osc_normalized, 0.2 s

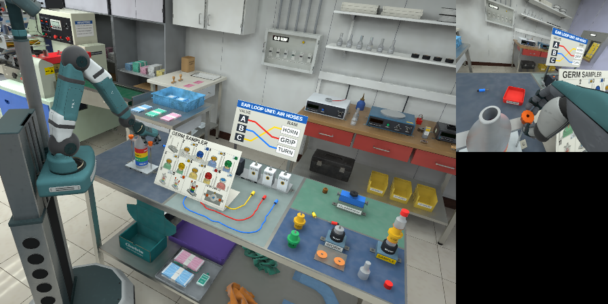R 414 274 1036, -2 44 -90, 100 6 1, 24, tips 9 28 123, 24 68 125, 6 67 124. Base. Camera 334 -1233 1786, 29 83 -47, 95 -29 9

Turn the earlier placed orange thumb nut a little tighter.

[0.005, 0.011, 0.005, -0.173, -0.032, 0.199, 0.28, 0.034, -0.033, 0.006, -0.001, 0.004, 0.000, 0.005, 0.010, 0.006, 0.000, 0.000, 0.000]
